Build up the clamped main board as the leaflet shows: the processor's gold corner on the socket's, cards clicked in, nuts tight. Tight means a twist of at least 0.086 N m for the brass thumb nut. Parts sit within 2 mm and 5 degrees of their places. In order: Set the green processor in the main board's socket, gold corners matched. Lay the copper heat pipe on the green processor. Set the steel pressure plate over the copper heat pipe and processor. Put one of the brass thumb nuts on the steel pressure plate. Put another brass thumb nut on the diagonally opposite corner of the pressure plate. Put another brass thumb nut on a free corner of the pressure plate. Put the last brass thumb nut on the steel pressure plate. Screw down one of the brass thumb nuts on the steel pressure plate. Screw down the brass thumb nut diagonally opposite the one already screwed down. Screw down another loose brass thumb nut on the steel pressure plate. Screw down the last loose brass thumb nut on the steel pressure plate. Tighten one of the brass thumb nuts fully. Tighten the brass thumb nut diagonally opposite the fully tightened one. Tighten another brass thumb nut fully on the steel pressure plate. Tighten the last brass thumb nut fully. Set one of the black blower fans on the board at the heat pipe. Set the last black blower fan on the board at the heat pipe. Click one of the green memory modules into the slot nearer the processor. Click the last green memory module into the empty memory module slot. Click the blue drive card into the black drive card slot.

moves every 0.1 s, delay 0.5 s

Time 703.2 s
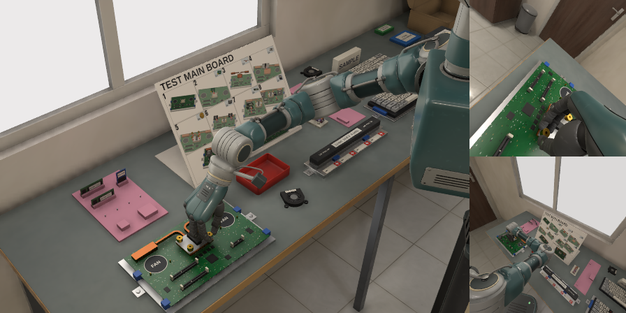C538 R481734475506600507423509437007t515535624i523556624m506558624r490540560l479540554e552687550

Rt499513496l500501499
R499501501502498500500t500506498i500499499m500498499
R499501501501495500500t500499500i500500501m500501500r501499500l500499500
R500498501501484499500i500501500l500499501
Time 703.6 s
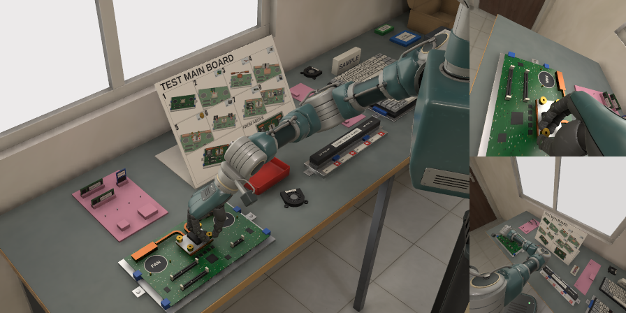C538 R481734475507600502403507477006t516535624i523556625m506558624r491541557l479541552e555693545

R500494500501470499500t500499500i500502500m500502500
R501493499501459499500t499498499i500502499m500503500
R501496500501453499500i500502500m500501500
R502499499501451499500t500499500
R502500499500450499500
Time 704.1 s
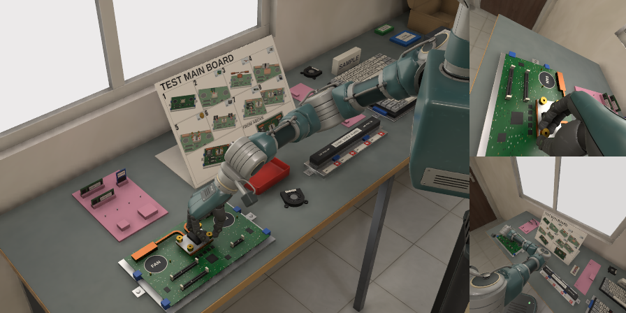C538 R481734475506600503403507475008t516534624i524556625m506558624r490541556l478542551e555693545

R502501498500450499500
R502502498500450499500
R502504499500450499500
R501504499499450499500
